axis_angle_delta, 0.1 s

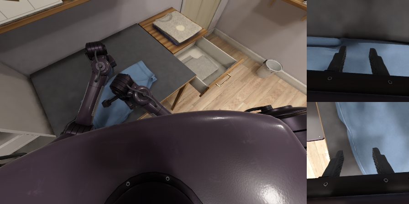R 351 67 240, 9 5 -99, 87 48 11, 56. L 564 168 244, 21 12 -97, 49 -87 0, 44. Base. Camera 111 -11 776, 38 -8 -92, -20 -98 0

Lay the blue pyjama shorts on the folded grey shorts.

right position: 0.0 0.0 -0.2
left position: 0.0 0.0 -0.2; rotation: -0.61 0.79 0.00 0.4
